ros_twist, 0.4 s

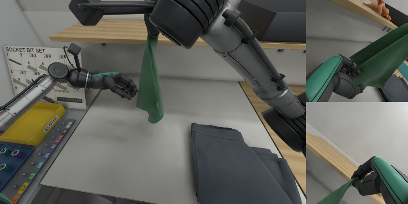R 479 60 1198, 62 15 -77, 75 18 64, 0, tips 16 43 123, 23 54 126, 5 53 125, -12 48 122, -28 50 109. L 464 143 1001, -31 -83 -47, -95 28 15, 25, tips 15 -27 125, 21 -67 125, 4 -67 125, -13 -67 122, -27 -69 109. Base. Head 8 38. Camera 141 12 1295, 70 11 -71, 14 -99 -2

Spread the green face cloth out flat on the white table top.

right_twist: {linear: {x: 0.000, y: 0.000, z: 0.000}, angular: {x: 0.00, y: 0.00, z: 0.00}}
right_gripper: {position: 0.000}
right_thumb: {thumb_x: 0.000, thumb_y: 0.000, thumb_z: 0.000}
right_index: {index_x: 0.000, index_y: 0.000, index_z: 0.000}
right_middle: {middle_x: 0.000, middle_y: 0.000, middle_z: 0.000}
right_ring: {ring_x: 0.000, ring_y: 0.000, ring_z: 0.000}
right_little: {little_x: 0.000, little_y: 0.000, little_z: 0.000}
left_twist: {linear: {x: 0.028, y: 0.078, z: 0.043}, angular: {x: 0.00, y: 0.00, z: 0.00}}
left_gripper: {position: 0.030}
left_thumb: {thumb_x: 0.000, thumb_y: 0.000, thumb_z: 0.000}
left_index: {index_x: 0.000, index_y: 0.000, index_z: 0.000}
left_middle: {middle_x: 0.000, middle_y: 0.000, middle_z: 0.000}
left_ring: {ring_x: 0.000, ring_y: 0.000, ring_z: 0.000}
left_little: {little_x: 0.000, little_y: 0.000, little_z: 0.000}
cmd_vel: {linear: {x: 0.000, y: 0.000}, angular: {z: 0.000}}
head: {pan: 0.00, tilt: 0.00}
